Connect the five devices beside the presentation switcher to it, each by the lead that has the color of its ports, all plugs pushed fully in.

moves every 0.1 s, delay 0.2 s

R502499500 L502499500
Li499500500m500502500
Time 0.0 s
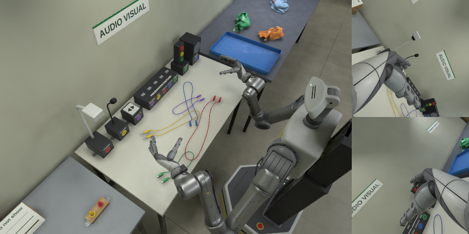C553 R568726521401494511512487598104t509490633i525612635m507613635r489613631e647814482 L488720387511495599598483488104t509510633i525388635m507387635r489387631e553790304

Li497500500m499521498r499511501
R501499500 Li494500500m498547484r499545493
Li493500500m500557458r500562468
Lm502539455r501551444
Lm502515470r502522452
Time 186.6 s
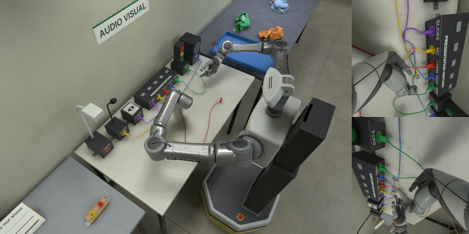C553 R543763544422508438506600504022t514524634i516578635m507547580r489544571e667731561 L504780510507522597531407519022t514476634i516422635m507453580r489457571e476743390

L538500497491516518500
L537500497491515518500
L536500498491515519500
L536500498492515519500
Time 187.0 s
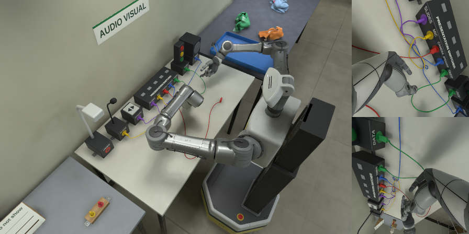C553 R543763544422508438506600504022t514524634i516578635m507547580r489544571e667731561 L520781509521538590557421520022t514476634i516422635m507453580r489457571e477736399

L537500498492514520500
L537499498493513520500
L537499498493513520500
L536500498493513521500
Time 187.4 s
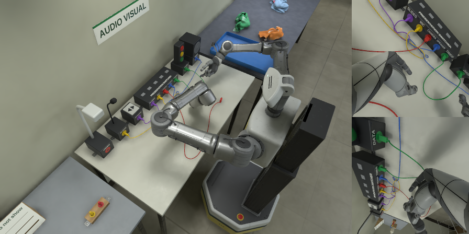C553 R543763544422508438506600504022t514524634i516578635m507547580r489544571e667731561 L535782508526554580580442513022t514476634i516422635m507453580r489457571e482727414

L536501498494512521500
L537500498495512522500
L537500497495511522500
L537500497495511522500
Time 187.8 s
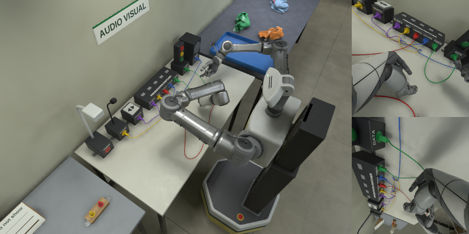C553 R543763544422508438506600504022t514524634i516578635m507547580r489544571e667731561 L550783507521567571595469501022t514476634i516422635m507453580r489457571e492719431

L536501497495511521500
L534501498496510520500e551480537
L529501498496508518500e549479531
L524500498497507515500e538488522
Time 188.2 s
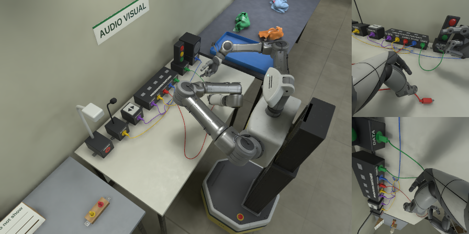C553 R543763544422508438506600504022t514524634i516578635m507547580r489544571e667731561 L564784505510576564599499486022t514476634i516422635m507453580r489457571e510712448

L518500497498505511500e524500514
L511500498499503507500e512505508
Le506504504
hold
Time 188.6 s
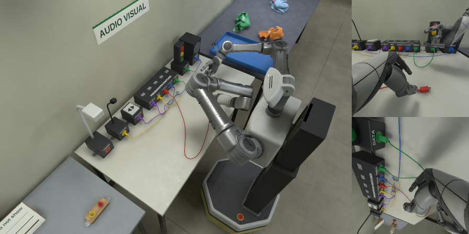C553 R543763544422508438506600504022t514524634i516578635m507547580r489544571e667732561 L572785505500579561596518478022t514476634i516423635m507453580r489457571e526707458

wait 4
L500499499
hold
hold
L503504506t501497500i500502500
L506511513500501500500t501495500i500506500e502518504
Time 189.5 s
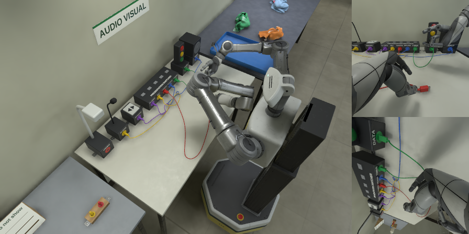C553 R543763544422508438506600504022t514524634i516578635m507547580r489544571e667731561 L573785505499580561595519477022t514476634i516422635m507453580r489457571e528708459

L508517519t501495500i500504500e501530505
L508520519t501496500i500504500e499536504
L505519513t501496500i500504500e498534502
L503517506e499526501
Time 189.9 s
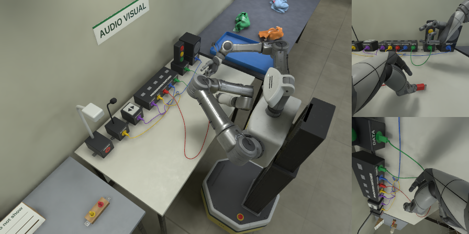C553 R543763544422508438506600504022t514524634i516578635m507547580r489544571e667732561 L575789510499580560595519476016t515471634i517427635m507453580r489457571e528714460

L501514501t500495499i500504499e500517501
L501511499t501482495i502517495m500500497r500500497
L501506498t500501500i500499500m499500500r500501500
Lt500492498i501507498m500500499r500500499
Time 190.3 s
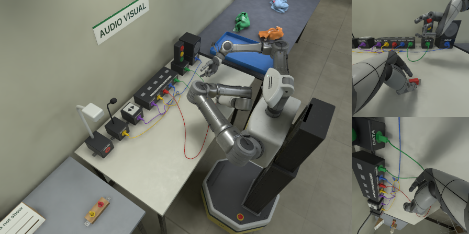C553 R543763544422508438506600504022t514524634i516578635m507547580r489544571e667732561 L576796514499580560595519476009t516467634i517431635m507453580r489457571e528724461

L500501499t499508502i499495502m500500502r500500502
Lt499504501m500500501
L500499499t499499500i500501500m500500499r500500499
Lt500503501i500499500m499500500r500499500
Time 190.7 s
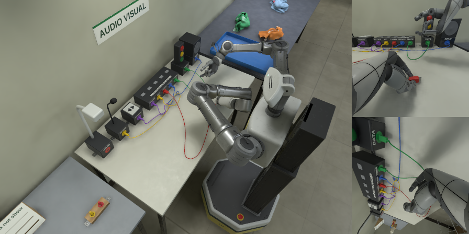C553 R543763544422508438506600504022t514524634i516578635m507547580r489544571e667731561 L577798514499580560595519476002t517462633i517435634m507453579r489457570e529726461

L501500499i500499500m500500501
L500501499m500500501r500500501
L500502499t499504500
L500502499
Lt499505501
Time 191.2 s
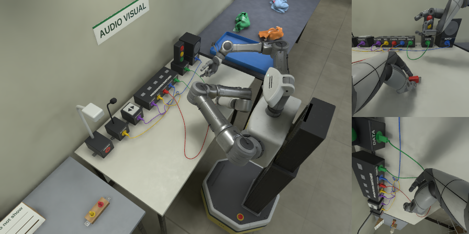C553 R543763544422508438506600504022t514524634i516578635m507547580r489544571e667731561 L577798514500580561595519476006t516464634i517432635m507453580r489456571e529726461

Lt499506501
Lt499507502
Lt503485498
Lt503483497
Lt503485497
Li500503499
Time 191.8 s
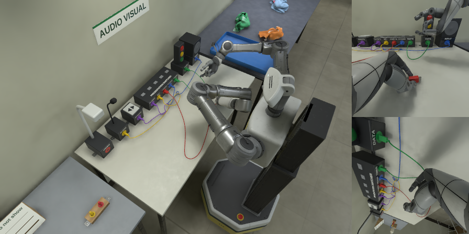C553 R543763544422508438506600504022t514524634i516578635m507547580r489544571e667731561 L577799514500580560595518476000t517458633i517432635m507453580r489456571e529726461

Lt501494499i501506499
Lt501494499
Lt501492499
Lt501491498i500506499
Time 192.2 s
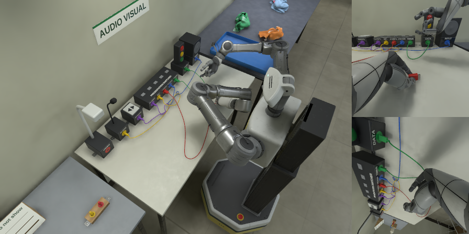C553 R543763544422508438506600504022t514524634i516578635m507547580r489544571e667731561 L577799514500580560595519476000t518453633i517428636m507453580r489456571e529726461

hold
hold
hold
Lt501490496i503518495m500500498r500500499
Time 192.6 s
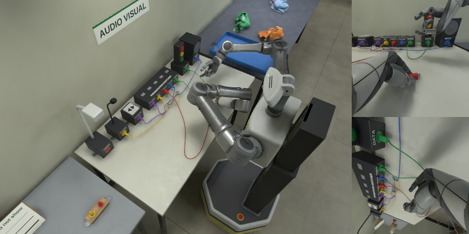C553 R543763544422508438506600504022t514524634i516578635m507547580r489544571e667731561 L577799514499580560595519476000t518451634i516428636m507453580r489456571e529726461

Lt502476488i505532488m500500496r500500497
Lt505463478i508543479r500500497
Lt505462477m500500497r500500497
Lt506461476i504541478m500500497r500500497
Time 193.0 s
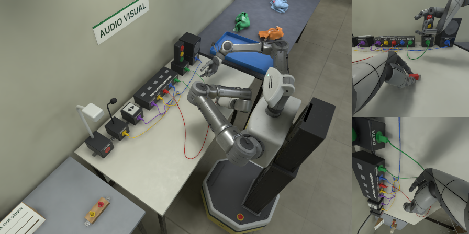C553 R543763544422508438506600504022t514524634i516578635m507547580r489544571e667731561 L577799514499580560595519476000t518452634i522430636m507453577r489456569e529726461

Lt506461476i507542478m500500497r500500497
Lt506460475i509543477m500500497r500500497
Lt506460474m500500497r500499497
Lt506459474i509544476m500500497r500499497
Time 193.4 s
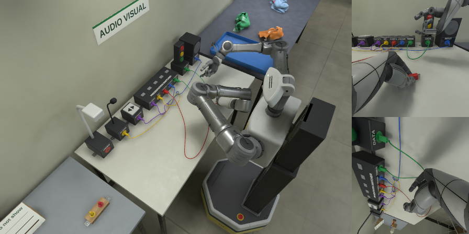C553 R543763544422508438506600504022t514524634i516578635m507547580r489544571e667731561 L577799514499580560595519476000t518451634i516430636m507453574r489456566e529726461

Lt506460474m500500497r500499497
L500497499t506460475m500500497r500499498
L500492499t506460475m500499498
L500486499t506461475r500498499
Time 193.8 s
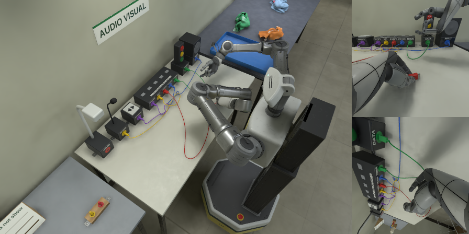C553 R543763544422508438506600504022t514524634i516578635m507547580r489544571e667731561 L577799514500580560595519476000t518450633i516429636m507453570r489455562e529726461

L501480499t506461475m500499499
L501475499t506461475
L500471498t506461475
L500476499t506461475
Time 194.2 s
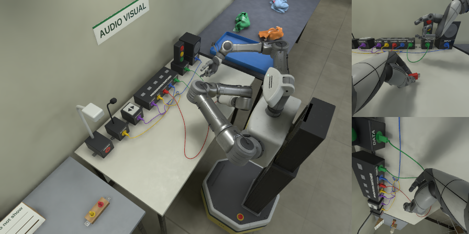C553 R543763544422508438506600504022t514524634i516578635m507547580r489544571e667731561 L577793514499580560595519476000t519450633i516429636m507451568r489453560e528723461

L501487499t506461475
Lt506461475
L500499499t506461475
Lt506461475
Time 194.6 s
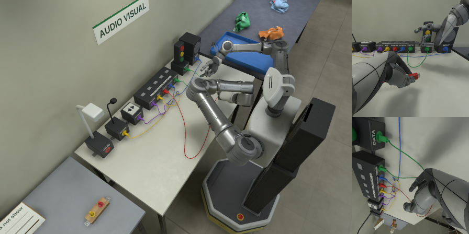C553 R543763544422508438506600504022t514524634i516578635m507547580r489544571e667731561 L577785514500580560595519476000t519450633i516429636m507451568r489453560e527717460

Lt506461475
L499499498500500499500t506461475
L494499494498499498500t506461475
L487498489496498496500t506461475e485493491
L478498484493496493500t506461475e480482486
L471497480490494490500t506461475e475474480
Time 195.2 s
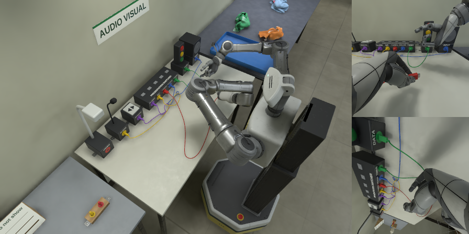C553 R543763544422508438506600504022t514524634i516578635m507547580r489544571e667731561 L576786513500580560596517476000t519450633i516429636m507451568r489453560e526717459

L463497474487492487500t506461475e463479470
L457497470485491485500t506461475e450492459
L451497467484490483500t506461475
L447497464484490482500t506461475
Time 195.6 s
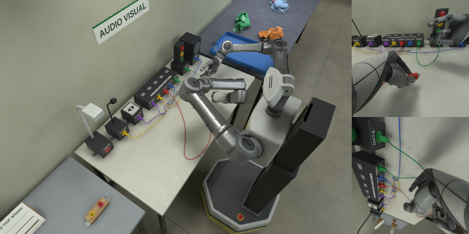C553 R543763544422507438506600504022t514524634i516578635m507547580r489544571e667731561 L565785505507587549598502483000t519450633i516429636m507451568r489453560e515708451

L446498462485490481500t505461475
L445498462487489480500t505461475e451516428
L444499461488489479500t505461475e457525424
L443499460490489478500t505461475
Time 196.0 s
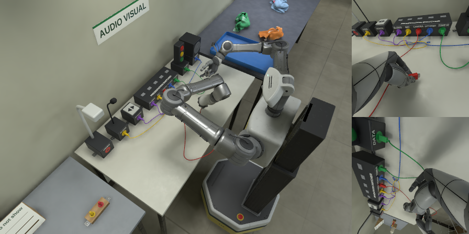C553 R543763544422508438506600504022t514524634i516578635m507547580r489544571e667731561 L544785491523592531597476499000t519450633i516429636m507451568r489453560e492710428

L444500460493489477500t505461475
L445500460495488477500t505461475
L445500459498488478500t505461475
L445500458500487479500t505461475
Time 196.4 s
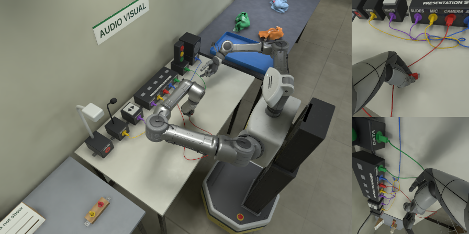C553 R543763544422508438506600504022t514524634i516578635m507547580r489544571e667731561 L522784476546585524584449519000t519450633i516429636m507451568r489453560e476718396

L445501457502486480500t505461475
L445501457504485481500t505461475
L447501458506484483500t505461475
L447501457507482484500t505461475
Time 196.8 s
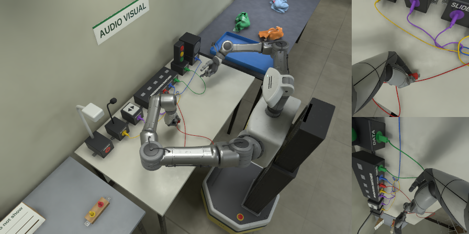C553 R543763544422508438506600504022t514524634i516578635m507547580r489544571e667731561 L500784460565568533560427533000t519450633i516429636m507451568r489453560e473726366

L448500457509481486500t505461475
L449500457510480488500t505461475e517505454
L450501457510480491500t505461475
L450500457510479493500t505461475
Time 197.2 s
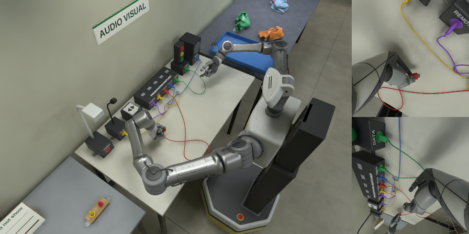C553 R543763544422508438506600504022t514524634i516578635m507547580r489544571e667731561 L478783444568548555532413537000t519450633i516429636m507451568r489453560e478731342

L450500458510479496500t505461475
L451500458510478499500t505461475
L451500458510477501500t505461475
L452499459509476503500t505461475
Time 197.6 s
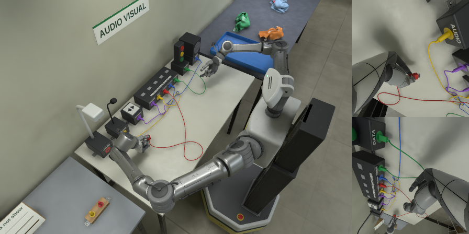C553 R543763544422508438506600504022t514524634i516578635m507547580r489544571e667732561 L456783428553532579512405530000t519450633i516429636m507451568r489453560e485732326

L454499461508476505500t505461475
L456500464508477505500t505461475
L458504471507479505500t505461475e508504490
L461509480505483504500t505461475
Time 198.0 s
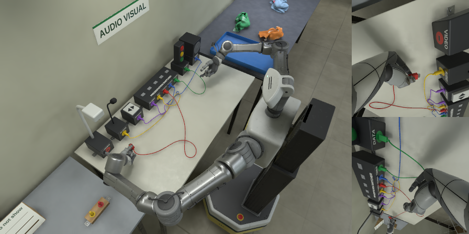C553 R543763544422508438506600504022t514524634i516578635m507547580r489544571e667732561 L434782412523522595507402521000t519450633i516429636m507451568r489453560e492732315

L466516496503490502500t505461475
L473522509501495501500t505461475
L479518515t505461475
L485510514t505461475
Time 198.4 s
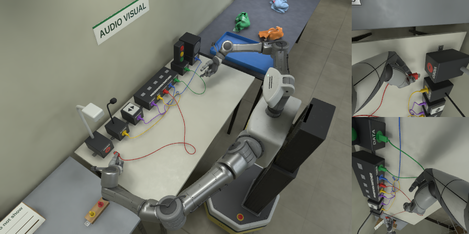C553 R543763544422508438506600504022t514524634i516578635m507547580r489544571e667731561 L416785404500515599508401515000t519450633i516429636m507451568r489453560e493736314

L492502509500500500500t505461475
Lt505461475
Lt505461475
Lt505461475
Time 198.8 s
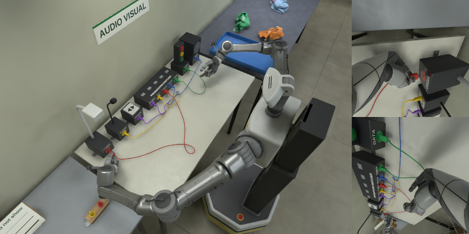C553 R542763544422508438506600504022t514524634i516578635m507547580r489544571e667731561 L409791408499515599508401515000t519450633i516429636m507451568r489453560e489742322

Lt505461475
Lt505461475
L501499501t505461475
Lt505461475
Lt505461475
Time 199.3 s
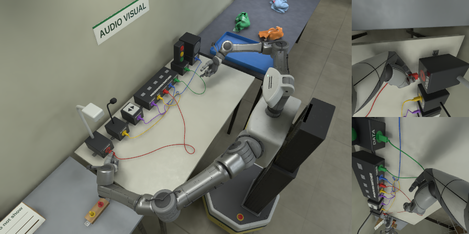C553 R543763544422508438506600504022t514524634i516578635m507547580r489544571e667731561 L409791409499515599508401515000t519450633i516429636m507451568r489453560e489742322

Lt505461475
L502499500t505461475
Lt505461475
L500499500500499501500t505461475
L499497501499499503500t505461475
L498497502498499503500t505461475
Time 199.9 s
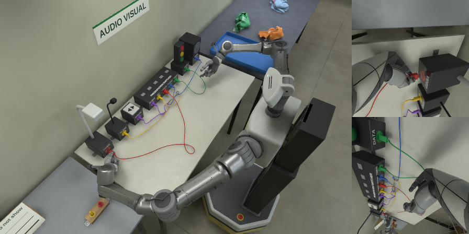C553 R543763544422508438506600504022t514524634i516578635m507547580r489544571e667731561 L409791409499515599508401515000t519450633i516429636m507451568r489453560e489742322

L498497503498499502500t505461475
L498498503t505461475
L498499503t505461475
Lt505461475
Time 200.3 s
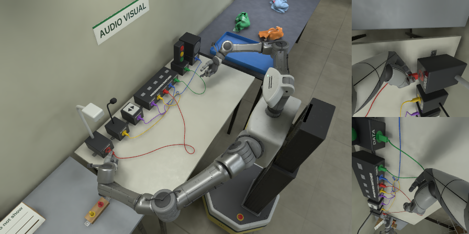C553 R543763544422508438506600504022t514524634i516578635m507547580r489544571e667731561 L408790410496517599511402517000t519450633i516429636m507451568r489453560e488741322

Lt505461475
L500499500t505461475
Lt505461475
Lt505461475
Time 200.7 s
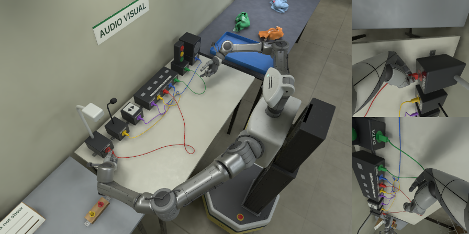C553 R543763544422508438506600504022t514524634i516578635m507547580r489544571e667731561 L407790410496517598511402517000t519450633i516429636m507451568r489453560e488741323

L499499501t505461475
L498499502t505461475
L496499503t505461475
L495499504t505461475
L495499505t505461475
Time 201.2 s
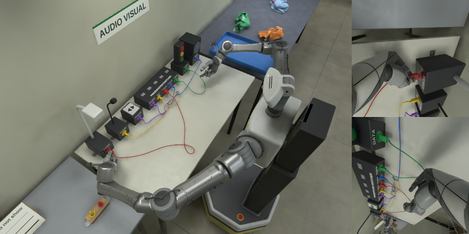C553 R543763544422508438506600504022t514524634i516578635m507547580r489544571e667731561 L407790411496517598511402517000t519450633i516429636m507451568r489453560e488742323

L495499506t505461475
L494499507t505461475
L493499508t505461475
L493499508t505461475
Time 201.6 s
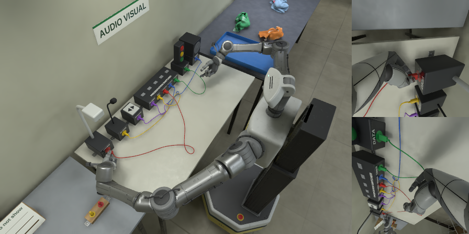C553 R543762544422508438506600504022t514524634i516578635m507547580r489544571e667731561 L406790411497517598510402518000t519450633i516429636m507451568r489453560e487742325

Lt505461475
Lt505461475
Lt505461475
Lt505461475
L497499503t505461475
L501499500t505461475
L503499498t505461475
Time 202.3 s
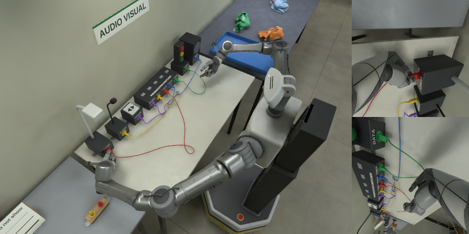C553 R543762544422508438506600504022t514524634i516578635m507547580r489544571e666732561 L405790412497518598510402518000t519450633i516429636m507451568r489453560e486742326

Lt505461475
Lt505461475
Lt505461475
Lt505461475
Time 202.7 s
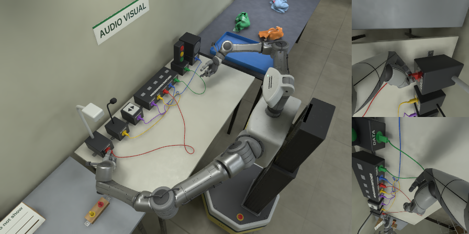C553 R543763544422508439506600504022t514524634i516578635m507547580r489544571e667731561 L406790412496517598511402518000t519450633i516429636m507451568r489453560e487742325

Lt505461475
Lt505461475
L502499498t505461475
Lt505461475
Lt505461475
Lt505461475
Lt505461475
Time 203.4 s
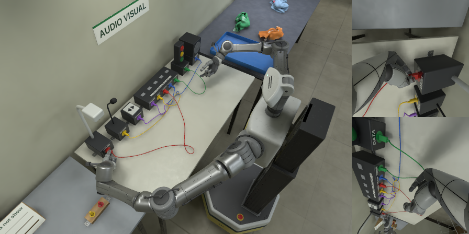C553 R543763544422508438506600504022t514524634i516578635m507547580r489544571e667731561 L406790412496517599511402517000t519450633i516429636m507451568r489453560e487742324

Lt504470483i507536484
L500499499t501489496i502513497
L498499501t500500499i500499500
Lt500500499
Li500499500
Lt500500499
Lt500502500i501498500
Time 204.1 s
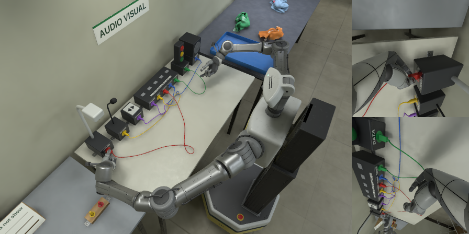C553 R543763544422508438506600504022t514524634i516578635m507547580r489544571e667731561 L405790412496517598511402517000t518453633i516427636m507451568r489453560e487742325

Lt499509500i501494499m500501504r500501503
L500498498t497519501i500492499m500502507r500503507
L499495489t497520501i500491500m500502508r500503507
L500491479i500495500m500500507r500501506
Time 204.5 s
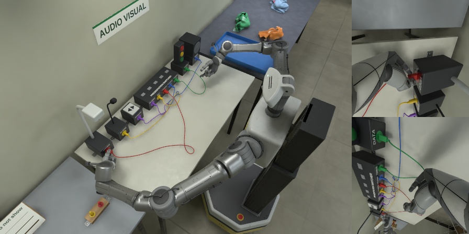C553 R543763544422508438506600504022t514524634i516578635m507547580r489544571e667731561 L405790412496517598511402517005t517458633i517423635m507452570r489454562e487742325

L511483472i500499500m500499505r500501504
L526477471500501500500i500502500
L542471482501503500500i500503500m500500502
L552471497501505498500i500503500r500500501
